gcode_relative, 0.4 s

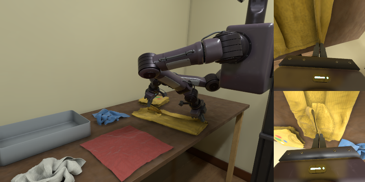R 592 65 878, 37 -16 -91, -17 96 -23, 2. L 259 -54 844, -11 -58 -81, 14 -81 57, 3. Base. Camera -195 935 1271, 70 -67 -25, -69 -73 2

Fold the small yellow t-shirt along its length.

T1 G91 G1 X-2.3 Y16.5 Z-38.7 A-2.1 B-0.6 C-0.1 S0.2
T2 G91 G1 X-1.0 Y7.6 Z-16.0 A-6.0 B-1.1 C0.2 S5.4
